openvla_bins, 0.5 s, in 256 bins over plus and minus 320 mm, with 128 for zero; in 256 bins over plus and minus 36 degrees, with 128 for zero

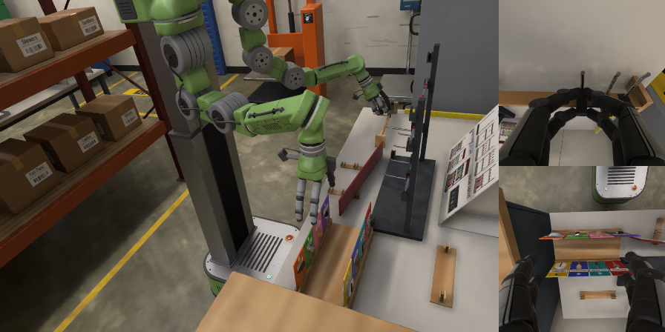R 173 85 904, 17 81 56, 46 -57 68, 126, tips 18 -74 147, 18 74 147, -18 74 147, -18 -74 147. L 616 -249 1595, 61 76 23, 46 -57 68, 0, tips 19 7 144, 18 -6 143, -18 -15 146, -18 15 146. Base. Camera 863, -17 -81 -56

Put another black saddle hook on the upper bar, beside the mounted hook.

128 128 128 128 128 128 255 128 128 128 128 128 128 128 128 128 128 128 128 126 115 118 128 128 128 6 128 130 129 128 126 129 128 126 129 128 130 129 128 128 128
